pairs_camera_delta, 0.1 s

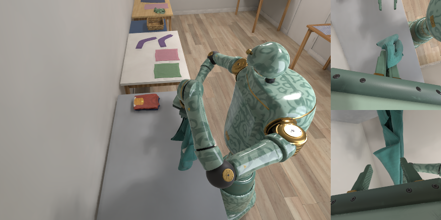R 138 40 1170, -23 77 -60, 97 15 -19, 64. L 91 21 851, 2 41 91, 88 42 -21, 3. Base. Camera 1135, -4 -71 -70

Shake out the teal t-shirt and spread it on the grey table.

R: position x=-1 y=+4 z=-1 rotation rx=-0.4 ry=-0.6 rz=-0.1 | L: position x=-1 y=+3 z=-1 rotation rx=-1.2 ry=+3.9 rz=+6.8 grip=-3 | base forward=+0 left=+0 turn_left=+0.0
